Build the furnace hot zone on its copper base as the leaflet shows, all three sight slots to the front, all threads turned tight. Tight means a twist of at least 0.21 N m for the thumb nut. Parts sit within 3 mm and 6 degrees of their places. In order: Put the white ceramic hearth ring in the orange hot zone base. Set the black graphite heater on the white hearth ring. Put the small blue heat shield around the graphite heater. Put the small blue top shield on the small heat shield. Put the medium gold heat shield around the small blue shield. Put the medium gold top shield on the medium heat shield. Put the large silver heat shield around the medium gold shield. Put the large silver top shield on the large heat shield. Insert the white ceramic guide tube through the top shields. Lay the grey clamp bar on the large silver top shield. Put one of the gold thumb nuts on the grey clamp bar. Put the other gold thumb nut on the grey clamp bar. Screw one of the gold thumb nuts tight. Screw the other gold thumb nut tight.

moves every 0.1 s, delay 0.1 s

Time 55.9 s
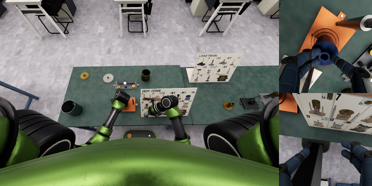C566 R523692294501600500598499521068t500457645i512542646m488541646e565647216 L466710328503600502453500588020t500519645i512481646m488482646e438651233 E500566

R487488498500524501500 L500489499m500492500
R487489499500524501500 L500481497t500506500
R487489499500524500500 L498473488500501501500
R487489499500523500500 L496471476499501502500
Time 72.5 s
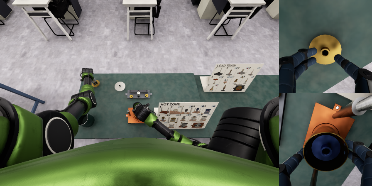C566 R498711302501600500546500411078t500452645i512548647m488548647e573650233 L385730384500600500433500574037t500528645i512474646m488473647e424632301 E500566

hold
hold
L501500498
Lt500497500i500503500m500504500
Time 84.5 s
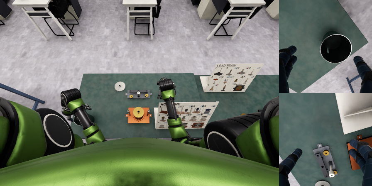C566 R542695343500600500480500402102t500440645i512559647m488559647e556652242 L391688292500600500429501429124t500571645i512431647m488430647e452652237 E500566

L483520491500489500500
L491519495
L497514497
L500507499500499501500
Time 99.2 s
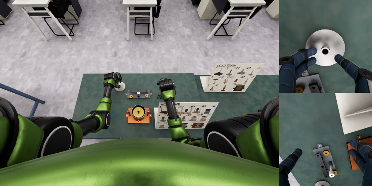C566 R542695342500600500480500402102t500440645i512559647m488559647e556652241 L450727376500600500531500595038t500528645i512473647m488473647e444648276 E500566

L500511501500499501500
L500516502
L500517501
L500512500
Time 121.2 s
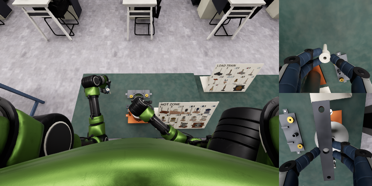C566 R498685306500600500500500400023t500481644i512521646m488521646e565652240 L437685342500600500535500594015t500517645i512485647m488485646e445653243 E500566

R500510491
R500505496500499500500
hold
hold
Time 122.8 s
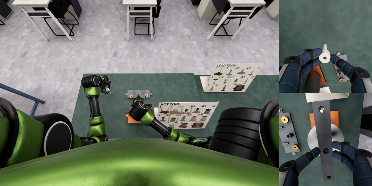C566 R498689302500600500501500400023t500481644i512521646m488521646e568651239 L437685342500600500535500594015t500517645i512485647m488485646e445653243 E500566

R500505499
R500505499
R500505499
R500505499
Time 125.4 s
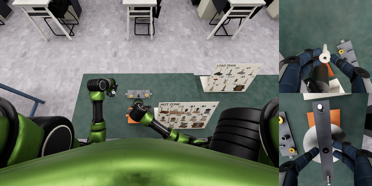C566 R497696302500600500500500400028t500478645i512523646m488523646e569651238 L455679330499600501555500584015t500517645i512485647m488485646e444652233 E500566

R507478490500497500500 L554481464500524499500
R514478481500494500500t500498500m500501500 L553482464499524499500
R524486469500489499500t500497500i500501500 L552482465499524499500
R531495460500485500500m500502501 L552483466499524499500
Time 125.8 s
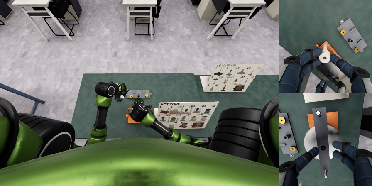C566 R499690300500600500503500400028t500477645i512523646m488522646e572650237 L471674320499600501573500568015t500517645i512485647m488485646e441651230 E500566

R537503454500482500500t500498501 L551486467500524499500
R538508452500480500500 L549489468500523499500
R537511454500479500500 L544497471499521500500t500493498i500510496
R535511456499479500500 L536504476499517500500
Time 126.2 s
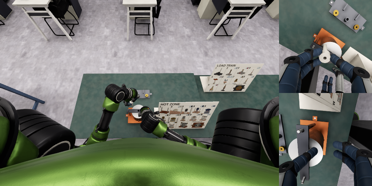C566 R512690284500600501525501403033t500474646i512524646m488524647e596641229 L490669308500600501590500543015t500517645i512485647m488485646e436651233 E500566

R531511461499482500500 L524512484499512499500
R526509467499485500500 L513515491
R519507474500489500500 L505512496
R514505481500492500500
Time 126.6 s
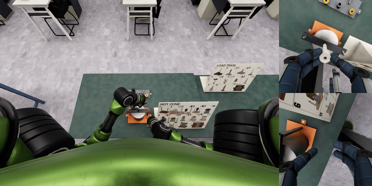C566 R522694271500600500545500410033t500474646i512524646m488524647e613630232 L498672303500600501595500530015t500518645i512485647m488486646e434651234 E500566

R508503489500495500500
hold
L499500499
hold
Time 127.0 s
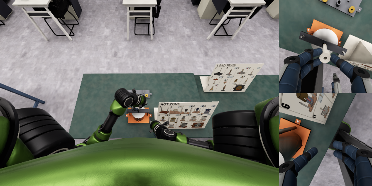C566 R525695268500600500550500413033t500474646i512524646m488524647e617628235 L498673303500600500595500530015t500518645i512485647m488486646e434651233 E500566

hold
hold
hold
R499500499 L499500500
hold
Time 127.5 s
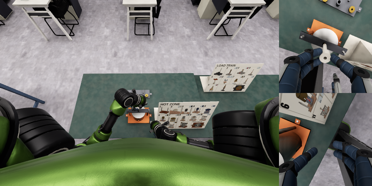C566 R525695268500600500550500413033t500474646i512524646m488524647e617628235 L498673303500600500595500530015t500518645i512485647m488486646e434651233 E500566

L498500500
hold
hold
hold
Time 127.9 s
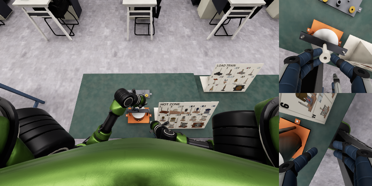C566 R525695268500600500550500413033t500474646i512524646m488524647e617628235 L498674303500600500595500530015t500518645i512485647m488486646e434651233 E500566

hold
L499501499
L498503498501501499500
L498505497
L498506498
L499506499
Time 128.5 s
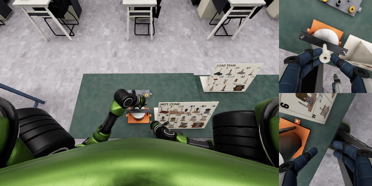C566 R525695268500600500550500413033t500474646i512524646m488524647e617628235 L497675302501600501596499529015t500518645i512485647m488486646e433651231 E500566

L499507499
L500507499
L500507499
L499507499
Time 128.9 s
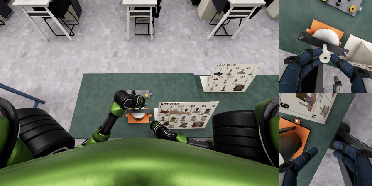C566 R525695268500600500550500413033t500474646i512524646m488524647e617628235 L497677302501600501596499529015t500518645i512485647m488486646e432650231 E500566

L499507500
L499506500
L499506500t500491497i500508497m500505498
L499507499
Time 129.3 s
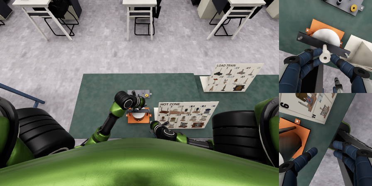C566 R525695268500600500550500413033t500474646i512524646m488524647e617628235 L497679302501600501596499529015t500518645i512485647m488486646e432650230 E500566

L499507499
L500507499
L500507500
L499507500
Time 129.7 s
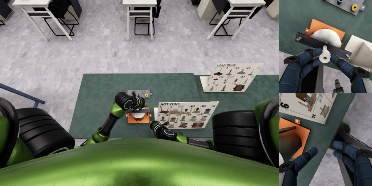C566 R525695268500600500550500413033t500474646i512524646m488524647e617628235 L497682302501600501596499529015t500517645i512485647m488486646e431650229 E500566

L499507500
L499507499
L499507499
L499507499
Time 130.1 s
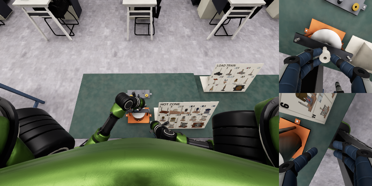C566 R525695268500600500550500413033t500474646i512524646m488524647e617628235 L497684302501600501596499529015t500517645i512485647m488486646e431650229 E500566

L499506499
L500506500
L500507500
L500507500
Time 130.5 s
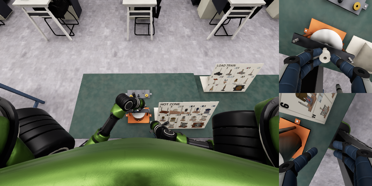C566 R525695268500600500550500413033t500474646i512524646m488524647e617628235 L497687302501600501596499529015t500517645i512485647m488486646e430650228 E500566

L499507499
L499507499
L499507499
L499507500
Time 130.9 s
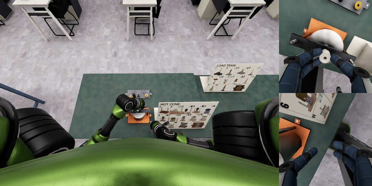C566 R525695268500600500550500413033t500474646i512524646m488524647e617628235 L497689302501600501596499529015t500517645i512485647m488486646e430650228 E500566

L499507500
L499507500
L500506500
L500506500
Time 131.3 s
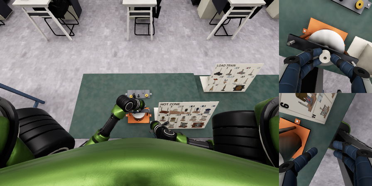C566 R525695268500600500550500413033t500474646i512524646m488524647e617628235 L497692302501600501596499529015t500517645i512485647m488486646e430649228 E500566

L499506499
L499505499
hold
R499500500
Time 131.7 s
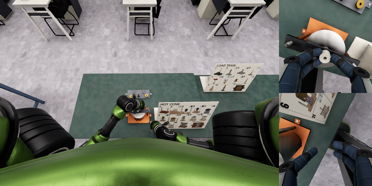C566 R525695268500600500550500413033t500474646i512524646m488524647e617628236 L497693303501600501596498529015t500517645i512485647m488486646e430649227 E500566

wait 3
L499500500t500496499i500504499m500502500
L499499500t500501500i500501500m500501500
L499498500t500502500i500499500m500499500
Lt500502500i500497500m500497500
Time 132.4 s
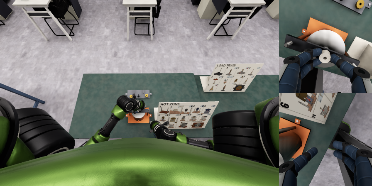C566 R525695268500600500550500413033t500474646i512524646m488524647e617628235 L497693303501600501596498529017t500519645i512484647m488485646e430649228 E500566

Lt500503500i500496500m500496500
L499496500t500508500i500491500m500491500
L499488500t500509500i500490500m500489500
L498481503500499501500
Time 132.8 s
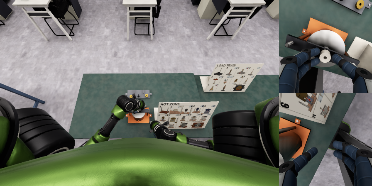C566 R525695268500600500550500413033t500474646i512524646m488524647e617628235 L497692303501600501596499529032t500526645i512476647m488477647e430650228 E500566

L493481516500496501500
L487488531499492501500t500503500i500496500m500496500
L481502545499489501500t500503500m500496500
L478515554499487501500m500497500
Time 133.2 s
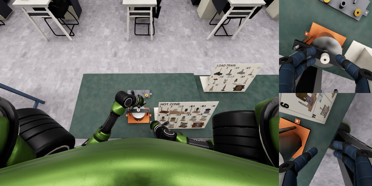C566 R525695268500600500550500413033t500474646i512524646m488524647e617628235 L494687311500600500593500536043t500531645i512470647m488471647e435651232 E500566

L476524558500488501500
L475529558500489501500
L475532557501491500500
R499499499 L476536555501493500500
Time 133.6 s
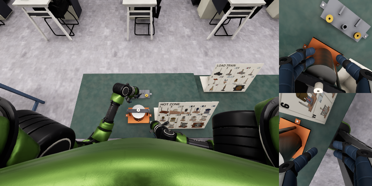C566 R525695268500600500550500413033t500474646i512524646m488524647e617628235 L486696330500600499588501548045t500532645i512470647m488469647e442652242 E500566

L478541549501494500500
L482546541
L487547528501497501500
L492545516
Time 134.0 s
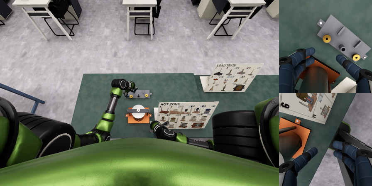C566 R525695268500600500550500413033t500474646i512524646m488524647e617628235 L480711345500600499585501553045t500532645i512470647m488469647e445652252 E500566

L496538506
L498529501501500500500
L499517499
hold
